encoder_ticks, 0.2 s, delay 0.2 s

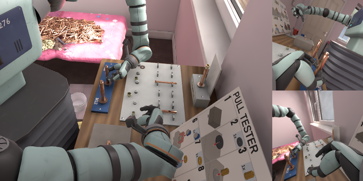R joints 94 23 -105 61 -18 68 121, 436 95 176, -78 27 -57, 33 95 0, 21, tips 13 16 104, 13 62 106, 5 37 62. L joints 59 79 -120 94 -22 82 75, 199 297 53, -78 -54 -31, -57 82 -1, 4, tips 15 -26 90, 15 -49 92, 6 -38 52. Torso joints 263. Base. Camera 576 -256 668, -27 64 -72, 90 43 4
3122,2312,853,2737,1843,2827,3428,21,13,16,104,13,62,106,5,37,62,2720,2948,686,3120,1798,2984,2900,4,15,-26,90,15,-49,92,6,-38,52,263,0,0,2048

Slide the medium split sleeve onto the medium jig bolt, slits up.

3123,2313,854,2740,1843,2826,3429,21,13,17,104,13,62,105,5,37,63,2739,2934,674,3111,1769,3003,2899,10,15,-23,90,15,-53,92,6,-37,53,262,0,0,2048
